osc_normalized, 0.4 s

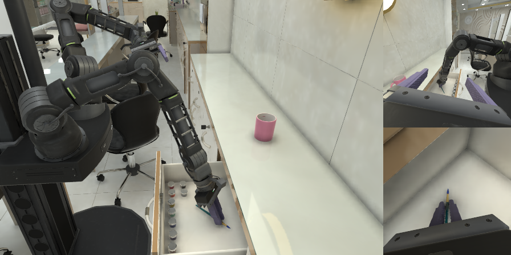R 584 -248 16, 33 -20 -92, -53 -85 0, 15. L 355 146 484, 29 -92 -26, -94 -21 -28, 110. Camera 423 -900 779, 8 87 -50, 100 -9 0

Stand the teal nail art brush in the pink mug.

[-0.002, 0.001, -0.001, 0.000, 0.000, 0.000, 0.98, 0.000, 0.000, 0.000, 0.000, 0.000, 0.000, -1.00]
